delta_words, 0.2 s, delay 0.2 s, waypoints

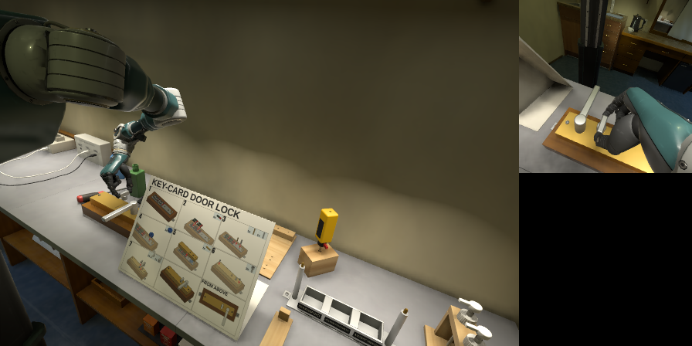R -436 499 784, 36 91 -22, -45 -4 -89, 19, tips 15 24 124, 15 69 125, 6 45 62, -10 43 56, -22 42 50. Base. Camera 637, 5 42 90, 99 -11 0

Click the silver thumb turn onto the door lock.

R down 16 cw 1 close 15t501516496i503483496m500499501r500500500l500500500 B500501500
